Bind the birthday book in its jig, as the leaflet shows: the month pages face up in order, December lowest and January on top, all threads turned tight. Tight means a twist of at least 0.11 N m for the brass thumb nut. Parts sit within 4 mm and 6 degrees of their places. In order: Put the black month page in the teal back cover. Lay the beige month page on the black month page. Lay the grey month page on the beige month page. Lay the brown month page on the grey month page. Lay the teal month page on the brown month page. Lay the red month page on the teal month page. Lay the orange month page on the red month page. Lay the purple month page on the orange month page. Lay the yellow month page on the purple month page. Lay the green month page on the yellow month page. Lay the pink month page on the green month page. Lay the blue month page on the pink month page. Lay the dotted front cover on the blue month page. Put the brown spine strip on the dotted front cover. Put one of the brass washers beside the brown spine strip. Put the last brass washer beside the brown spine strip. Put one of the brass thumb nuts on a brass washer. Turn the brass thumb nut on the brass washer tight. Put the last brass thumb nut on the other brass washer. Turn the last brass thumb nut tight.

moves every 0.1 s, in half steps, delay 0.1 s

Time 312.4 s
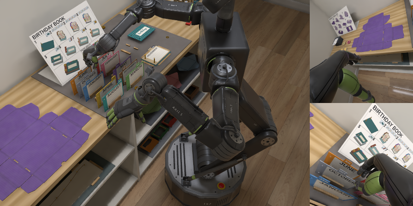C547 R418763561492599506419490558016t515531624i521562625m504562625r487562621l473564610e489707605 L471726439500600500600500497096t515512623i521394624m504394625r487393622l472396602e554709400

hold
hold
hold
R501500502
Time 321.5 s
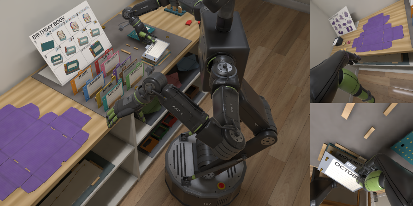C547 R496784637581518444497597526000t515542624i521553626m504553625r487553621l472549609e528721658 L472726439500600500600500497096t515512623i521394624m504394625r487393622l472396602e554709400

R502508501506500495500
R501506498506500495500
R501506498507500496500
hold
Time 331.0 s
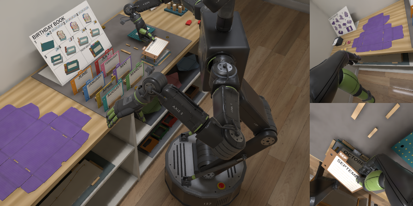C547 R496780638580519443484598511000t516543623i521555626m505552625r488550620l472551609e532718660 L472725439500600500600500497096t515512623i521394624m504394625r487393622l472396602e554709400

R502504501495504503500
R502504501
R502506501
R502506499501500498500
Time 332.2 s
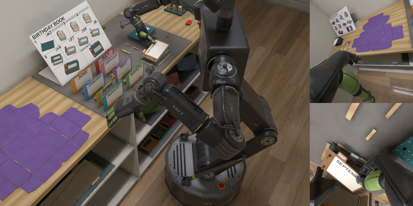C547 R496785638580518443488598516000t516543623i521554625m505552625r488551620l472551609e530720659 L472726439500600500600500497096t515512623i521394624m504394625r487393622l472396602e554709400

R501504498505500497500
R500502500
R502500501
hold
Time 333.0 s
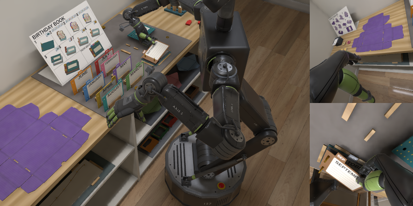C547 R496786638581519445496596527000t516541624i520554625m505553626r488553621l472551609e527720657 L472726439500600500600500497096t515512623i521394624m504394625r487393622l472396602e554709400

R502492501523500500500t500497500i500505500m500504500r500503500l500505500
R505492504521500508500t500494499i500510500m500509500r500507500l500511500
R508492507518500511500t499492500i500507500m500508500r500509500
R514492515515500513500i500504500m499505499
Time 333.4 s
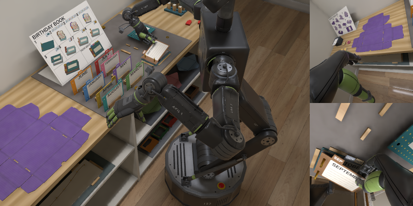C547 R497785638580530448493591541011t516535624i521562625m505561626r488559621l472560609e530716659 L472725439500600500600500497096t515512623i521394624m504394625r487393622l472396602e554709400

R521494521511500512500t499497501m499501500r500503500l500505500
R524496526509500511500
R527498529505500510500
R528498531502500507500
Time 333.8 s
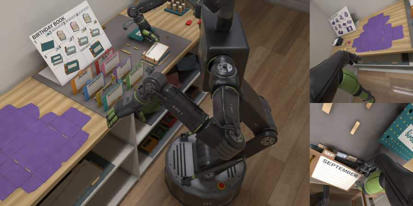C547 R501785644577540451485587548015t515532625i521562625m504562626r488562621l472564609e538714663 L472725439500600500600500497096t515512623i521394624m504394625r487393622l472396602e554709400

R528494533503500505500
R517476526505498518500
R506458516509494534500
R497446497512492543500
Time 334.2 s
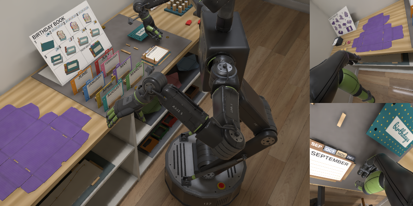C547 R505781650571553454472582550015t515532625i521562625m504562626r488562621l472564609e550713667 L471725440500600500600500497096t515512623i521394624m504394625r487393622l472396602e554709400

R489440474514492546500
R475440436515492540500
R461442403518494532500
R456444387516494530500
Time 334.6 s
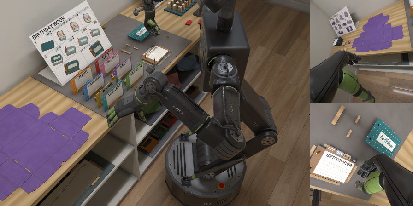C547 R499770638554577466447563557015t515532625i521562625m504562626r488562621l472564609e558711668 L472725439500600500600500497096t515512623i521394624m504394625r487393622l472396602e554709400

R456444385515494527500e443478490
R458444388515496527500
R460446388517496528500
R458456386515494527500
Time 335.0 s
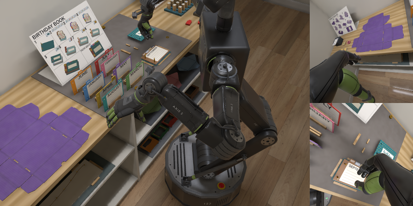C547 R489758613537590478433542561015t515532625i521562625m504562626r488562621l472564609e542706664 L472725439500600500600500497096t515512623i521394624m504394625r487393622l472396602e554709400

R454464385514494525500
R451476384512496522500e381462430
R447490382510496522500e383466414
R444498384511496520500
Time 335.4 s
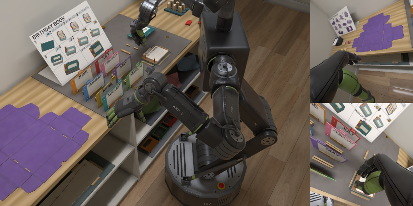C547 R477754588521597489425523562015t515532625i521562625m504562626r488562621l472564609e516698649 L472726439500600500600500497096t515512623i521394624m504394625r487393622l472396602e554709400

R446504384509498519500
R446506384509498519500
R448508385509496519500e428478375
R447508387511496520500e442472369
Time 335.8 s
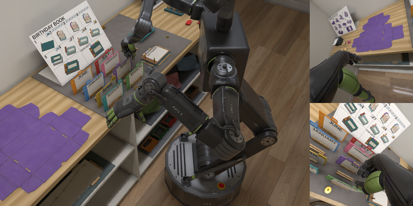C547 R465755563507600497421507561015t515532625i521562625m504562626r488562621l472564609e497695623 L471726439500600500600500497096t515512623i521394624m504394625r487393622l472396602e554709400

R447510389511496520500e455484368
R450530394509496519500
R455546406508496517500
R474534445505496512500
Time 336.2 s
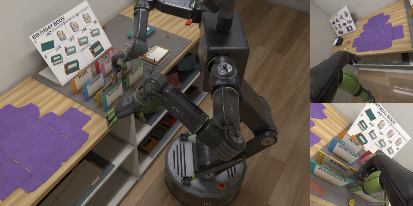C547 R453762540494600506420492559015t515532625i521562625m504562626r488562621l472564609e489696596 L472726439500600500600500497096t515512623i521394624m504394625r487393622l472396602e554709400

R492512483
hold
hold
hold
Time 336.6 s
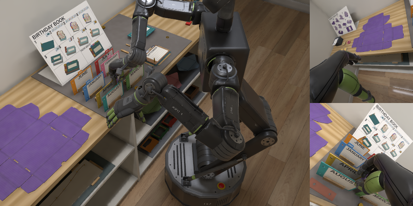C547 R452763538491599506419489558015t515532625i521562625m504562626r488562621l472564609e488697593 L472725439500600500600500497096t515512623i521394624m504394625r487393622l472396602e554709400

hold
R503512503
R505528504
R505534504
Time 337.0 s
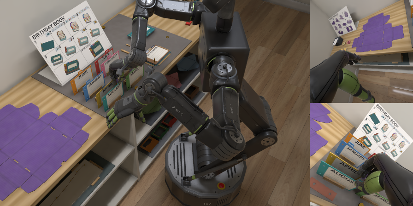C547 R452766538491599506419489558015t515532625i521562625m504562626r488562621l472564609e488699593 L472726439500600500600500497096t515512623i521394624m504394625r487393622l472396602e554709400

R503532503
R501532502
R502532501
R502518501
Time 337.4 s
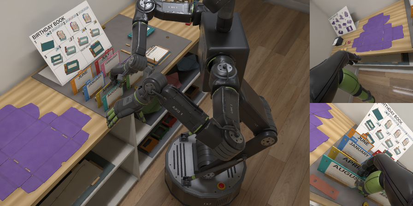C547 R452774538491599506419489558015t515532625i521562625m504562626r488562621l472564609e487703592 L472726439500600500600500497096t515512623i521394624m504394625r487393622l472396602e554709400

hold
hold
R503498503
hold
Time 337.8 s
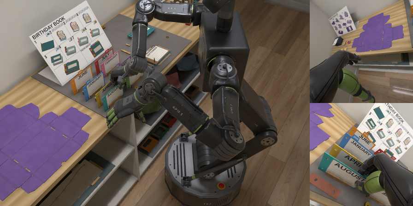C547 R452775538491599506419489558015t515532625i521562625m504562626r488562621l472564609e487703592 L472726439500600500600500497096t515512623i521394624m504394625r487393622l472396602e554709400

Rt500506500i500495500m500494500r500496500l500495500
hold
Rt500506500i500495500m500494500r500496500l501495500
Rt500506500i500495500m500494500r500495500l501494500
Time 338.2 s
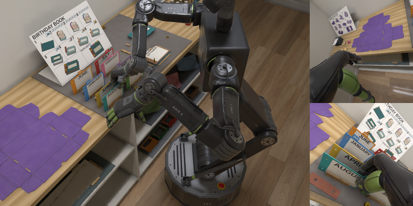C547 R452775538491599506419489558004t515538625i521558625m504557626r488558621l472560609e487703592 L472726439500600500600500497096t515512623i521394624m504394625r487393622l472396602e554709400

Rt500505500i500495500m500498499l500495500
Rt500505500i500495500m500499499r500495500l500495500
Rt500507498i500497499m500496498r500494500l500494500
Rt502520492i500491496m501492497r500497499
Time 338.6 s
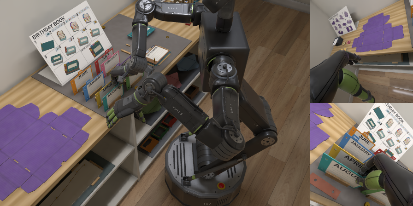C547 R452775538491599506419489558000t515541625i521555626m504555626r487555622l472554609e487703592 L472726439500600500600500497096t515512623i521394624m504394625r487393622l472396602e554709400

R502488501t504531483i499484492m501489495r501495498
R502472501t505534480i499482491m501488494r501493497
R504442501500498500500t504533481r501493497
R503412503500494500500t505533482
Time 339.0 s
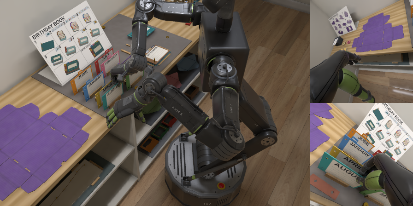C547 R452771538492599506419490557000t515543624i518554625m503554626r487554622l472550609e487702592 L471726439500600500600500497096t515512623i521394624m504394625r487393622l472396602e554709400

R502388507498490499500
R505378512499484498500i503479491m501491496r499500500
R516400538493486488500
R533446580483492472500t503531483i502478490r500501501
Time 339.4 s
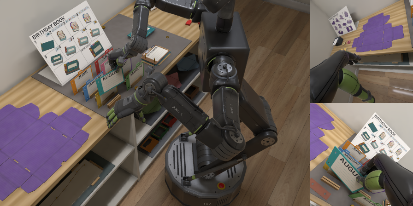C547 R454746541495600503413494549000t517544624i521556626m503552625r487550620l472550609e492687602 L472726439500600500600500497096t515512623i521394624m504394625r487393622l472396602e554709400

R542484612476500462500
R547500626474504459500t500531483r501498499
R549508625475504457500
R552512623477506458500
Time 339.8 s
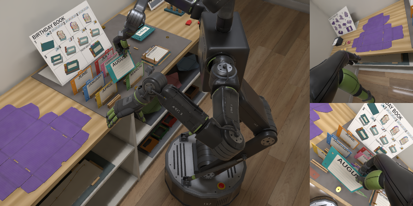C547 R464744565524596485417528548000t518544624i521556626m503552625r488550621l472550609e503691632 L471725440500600500600500497096t515512623i521394624m504394625r487393622l472396602e554709400

R550512621477506458500
R550514621475504455500
R550514623475504457500
R552514623475506457500t499531483m502491495r500499500
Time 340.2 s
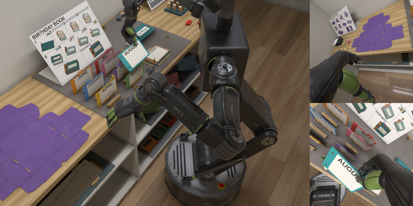C547 R476746591551579467433561543000t518544624i521556626m503552625r488550620l472550609e520700653 L472726439500600500600500497096t515512623i521394624m504394625r487393622l472396602e554709400

R552516621477506458500
R551520619477504458500
R548536614477504458500e547520524
R546556607476504460500
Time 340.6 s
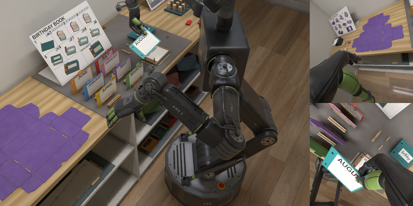C547 R487751616571552452459586531000t517544624i521556626m504552625r488550621l472550609e534707661 L472725439500600500600500497096t515512623i521394624m504394625r487393622l472396602e554709400

R541578595478504462500
R535598581481502465500t498530483r500498499
R527596564486502471500
R521578548488502478500
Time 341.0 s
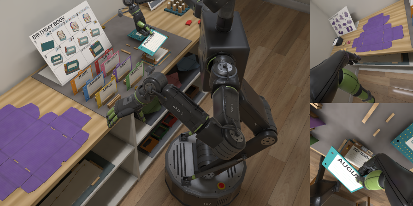C547 R495769634579524444484597518000t517544624i521556626m504552625r487550621l472550609e534714661 L472725440500600500600500497096t515512623i521394624m504394625r487393622l472396602e554709400

R514548531493500488500
R507520512
hold
hold
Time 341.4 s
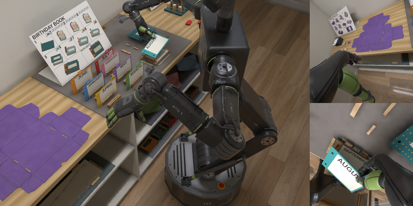C547 R496776638580517443489598515000t517544624i521556626m504552625r487550621l472550609e532718660 L472725439500600500600500497096t515512623i521394624m504394625r487393622l472396602e554709400

Rt497530484i498477489r501498499
R500502500498500501500
R501508498494498505500
R501514498492496506500
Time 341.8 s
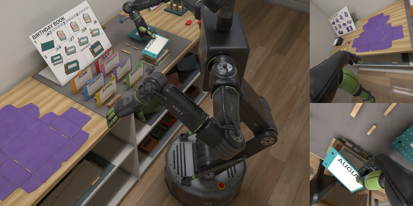C547 R496777638580517443488598513000t517544624i521556626m504552625r488550621l472550609e532718660 L472725439500600500600500497096t515512623i521394624m504394625r487393622l472396602e554709400

R502516499491496508500
R501512498494498507500
R502504499497498503500
hold
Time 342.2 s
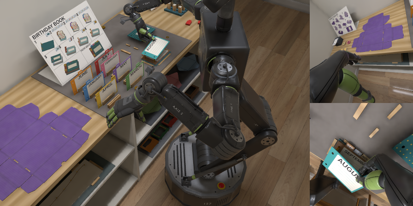C547 R496779638581518444484598508000t517544624i521556626m504552625r488550621l472550609e532719660 L472725439500600500600500497096t515512623i521394624m504394625r487393622l472396602e554709400

hold
R502500501498502499500
R502502501498502501500t496530484m501491496
R502504501
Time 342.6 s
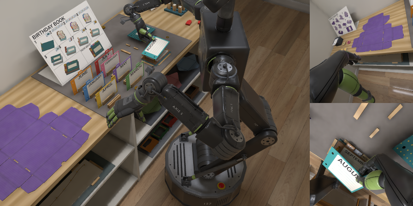C547 R496780638581518443484598507000t517544624i521556626m504552625r488550621l472550609e532720660 L472726439500600500600500497096t515512623i521394624m504394625r487393622l472396602e554709400

R502506499
R502508499
R502508501501500498500
R502508501503500497500
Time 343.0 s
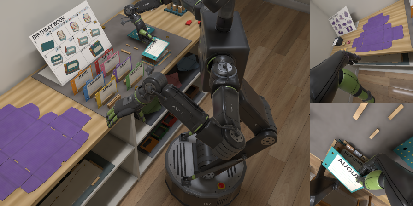C547 R496782638581517443484598507000t517544624i521556626m505552626r488550621l472550609e531720660 L472725439500600500600500497096t515512623i521394624m504394625r487393622l472396602e554709400

R504508499505500497500
R504510499506500495500
R502510499506500495500
R501510498506500495500
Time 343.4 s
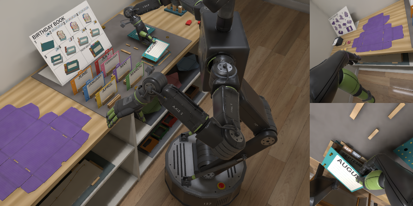C547 R496784638581517444487599511000t516544624i521555626m505552626r488550621l472550609e530721659 L472725439500600500600500497096t515512623i521394624m504394625r487393622l472396602e554709400

R500508500505500497500
R502504501504500499500
hold
hold
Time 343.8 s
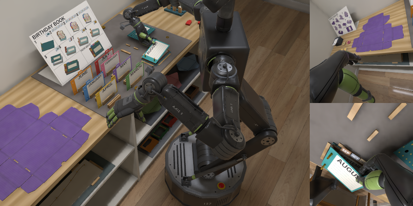C547 R496786638581518444488598514000t516544624i521555626m505552626r488551621l472550609e529722658 L472726439500600500600500497096t515512623i521394624m504394625r487393622l472396602e554709400

hold
R502498501513500491500t497516493i499488495m500495498r500499500
R501498498526500483500t500499500i500499500m500499500r500499500
R501496498527500485500t500498500i500503500m500502500r500502500l500502500
R502494501524502495500t500497499i500505500m500504499r500503499l500505500
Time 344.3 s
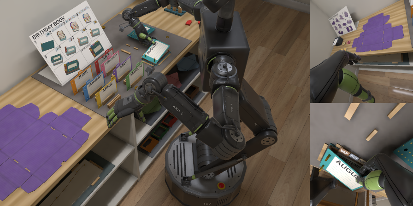C547 R496786637583518447496597525000t516541625i520555626m505553627r488552622l472550609e526721657 L472726439500600500600500497096t515512623i521394624m504394625r487393622l472396602e554709400

R504494501522502502500t499492499i500511500m500509500r500507500l500513501e507480506
R505492504521500508500t498490499i500506500m500509499r500506500l500510500
R514492510518500511500i501502500m500505499r500508500l500505499
R522496519513500514500t499497501r500505500l500504499
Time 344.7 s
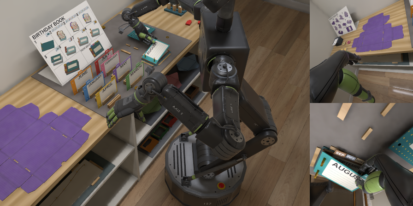C547 R497785638582529450493591541015t516533624i520564626m505562626r488559622l472561610e530717659 L472726439500600500600500497096t515512623i521394624m504394625r487393622l472396602e554709400

R524498526509500513500r500502500
R525498528507500510500
R528498531t500501500m499500500
R527494535503500505500
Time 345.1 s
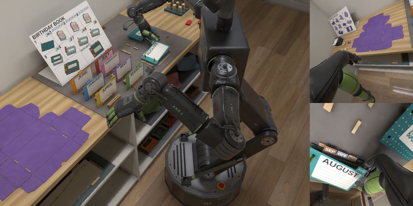C547 R502785644578539452486587547016t515531625i521562625m505562625r488562622l472564609e539715663 L472725439500600500600500497096t515512623i521394624m504394625r487393622l472396602e554709400

R520480531503496518500
R511462520508494531500
R496448505511492543500
R481442488511492547500
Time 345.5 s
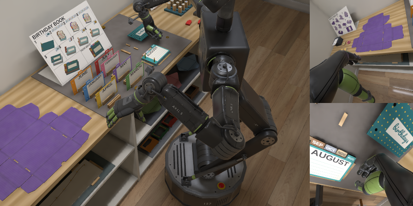C547 R505780650572553456470582550015t515532624i521562625m504562625r488562622l472564609e552712667 L472725440500600500600500497096t515512623i521394624m504394625r487393622l472396602e554709400

R450440463513492541500
R424440440517494536500
R407442427518494532500
R403444424516496530500
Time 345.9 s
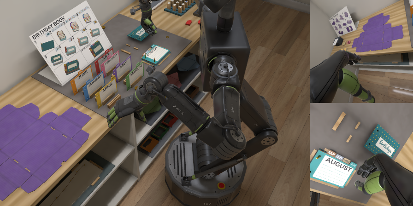C547 R492769641554577467444562555015t515532624i521562625m504562625r488562622l472564609e550710667 L472725439500600500600500497096t515512623i521394624m504394625r487393622l472396602e554709400

R405444425515496527500e419474477
R407446425516496530500
R405456426518496532500
R403472426519494535500
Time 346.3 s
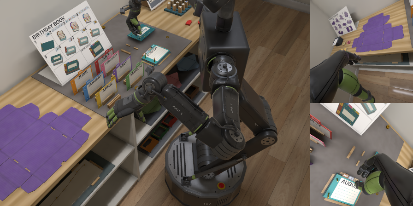C547 R470758625536591479431541560015t515532624i521562625m504562625r488562622l472564609e532705660 L472725439500600500600500497096t515512623i521394624m504394625r487393622l472396602e554709400

R399494431524494540500
R398516435525494545500
R399534439525494545500
R407540448523494542500
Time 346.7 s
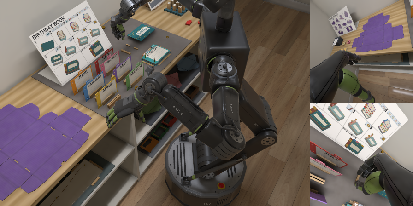C547 R446758610508600497421508560015t515532624i521562625m504562625r488562622l472564609e515706650 L472726439500600500600500497096t515512623i521394624m504394625r487393622l472396602e554709400

R444526469515496527500
R484510491505498512500
hold
hold
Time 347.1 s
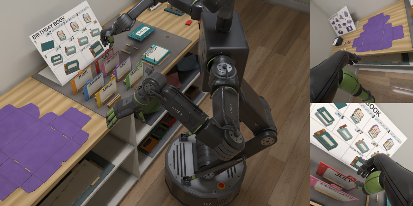C547 R435763604492599506419490558015t515532624i521562625m504562625r488562622l472564609e510708645 L471726439500600500600500497096t515512623i521394624m504394625r487393622l472396602e554709400

hold
hold
R501500504
hold
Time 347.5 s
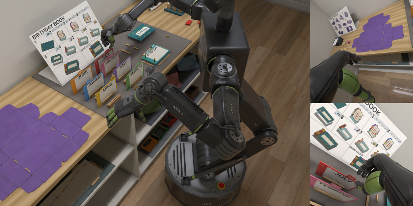C547 R435763605492599506419490558015t515532624i521562625m504562625r488562622l472564609e511708645 L472726439500600500600500497096t515512623i521394624m504394625r487393622l472396602e554709400

R503500505
hold
hold
hold
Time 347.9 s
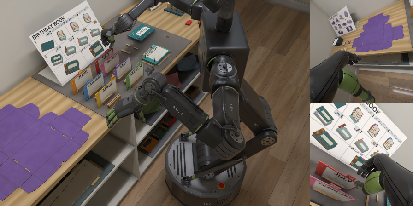C547 R435764605492599506419490558015t515532624i521562625m504562625r488562622l472564609e511708646 L472726439500600500600500497096t515512623i521394624m504394625r487393622l472396602e554709400

R501512498
R501528498
R502534499e493510494
R502534501e492508491
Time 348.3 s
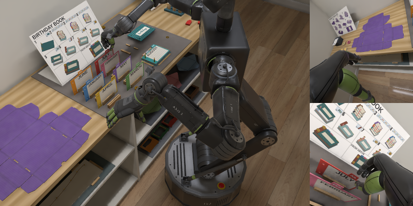C547 R435768605492599506419490558015t515532624i521562625m504562625r488562622l472564609e510709645 L472726439500600500600500497096t515512623i521394624m504394625r487393622l472396602e554709400

R502534501
R502532501500500500500
R502516501
hold
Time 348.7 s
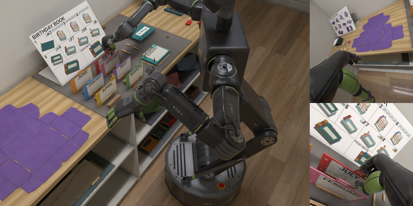C547 R435775605492599506419490558015t515532624i521562625m504562625r488562622l472564609e509712644 L472726439500600500600500497096t515512623i521394624m504394625r487393622l472396602e554709400

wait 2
R503500503
Rt500505500i500495500m500496500r500495500l500495500
hold
Rt500505500i500494500m500495500r500495500
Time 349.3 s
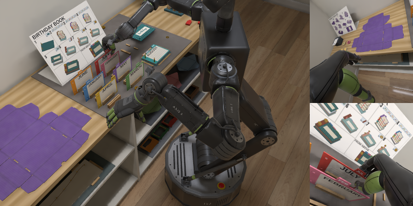C547 R435775605492599506419490558011t515534625i521560626m504561625r488560622l472562609e509712644 L472726439500600500600500497096t515512623i521394624m504394625r487393622l472396602e554709400

Rt500505500i500494500m500495500r500495500l500495500
Rt500505500i500494500m500495500r500495500l500495500
Rt500505500i500495500m500495500r500495500l500495500
R502498501t500504500i499499499m500495500r500500499l500496500
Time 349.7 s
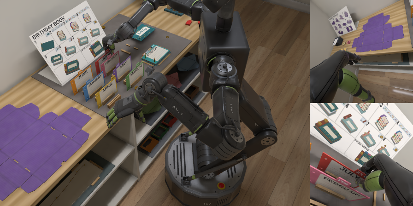C547 R435775605492599506419490558000t515539625i522554626m504555625r487555622l472556609e509712644 L472726439500600500600500497096t515512623i521394624m504394625r487393622l472396602e554709400

Rt501513495i499491496m501497498r500497499l500494500
R502490499t503525488i498485493m501495496r501495498
R502472499t505534481i498480491m501492495r501495498
R502444501500498500500t504532482m501491495r501494497
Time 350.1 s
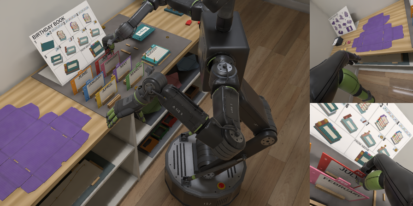C547 R435774605492600506419490558000t515542624i521553626m504554625r487554622l472550609e509711644 L471726439500600500600500497096t515512623i521394624m504394625r487393622l472396602e554709400

R503416503500494500500i499479491
R503396503500490500500t504531483
R501384502500486500500i497477489m500491496r500497499
R515390513497486495500
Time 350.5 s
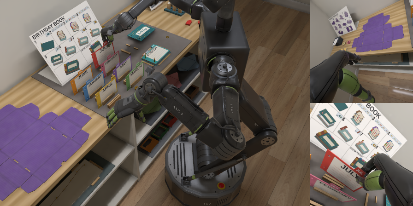C547 R435755605491599506416490554000t516543623i520554627m505553624r488551620l472549609e513703647 L472725439500600500600500497096t515512623i521394624m504394625r487393622l472396602e554708400

R537408531490490485500
R560438553483494472500
R578472568477500464500
R588492576474504459500
